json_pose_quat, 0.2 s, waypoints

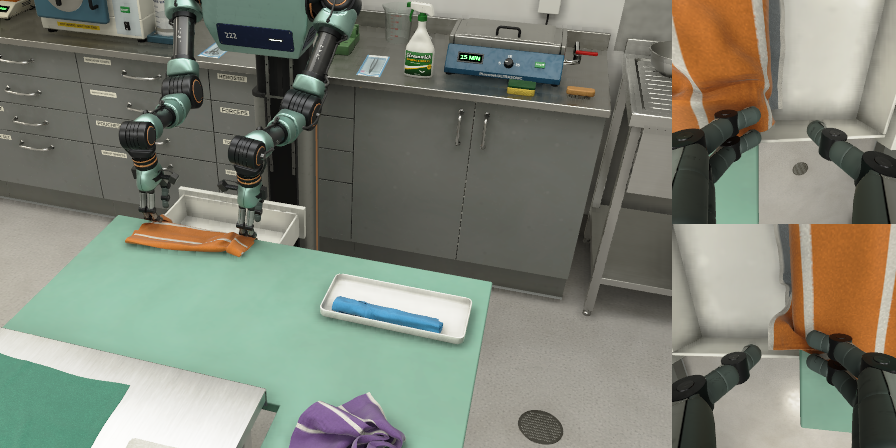R 560 -116 880, -14 5 -99, 99 0 -14, 40, tips 0 -29 146, 12 28 147, -12 28 146. L 551 144 879, -17 -6 -98, -98 0 17, 41, tips 0 29 145, 12 -28 146, -12 -28 146. Base. Camera 1964 764 1884, -81 -23 -55, -28 96 1
{"right": {"position": [0.560, -0.116, 0.880], "rotation": [0.067, -0.707, -0.703, 0.032], "gripper": 0.040, "thumb": [0.000, -0.029, 0.146], "index": [0.012, 0.028, 0.147], "middle": [-0.012, 0.028, 0.146]}, "left": {"position": [0.551, 0.144, 0.879], "rotation": [0.081, 0.706, -0.702, -0.042], "gripper": 0.041, "thumb": [0.000, 0.029, 0.145], "index": [0.012, -0.028, 0.146], "middle": [-0.012, -0.028, 0.146]}, "base": [0.000, 0.000, 0.000]}

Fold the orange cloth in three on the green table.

{"right": {"thumb": [0.000, -0.030, 0.146]}, "left": {"position": [0.551, 0.145, 0.879], "gripper": 0.040, "thumb": [0.000, 0.030, 0.145], "index": [0.012, -0.027, 0.146]}}
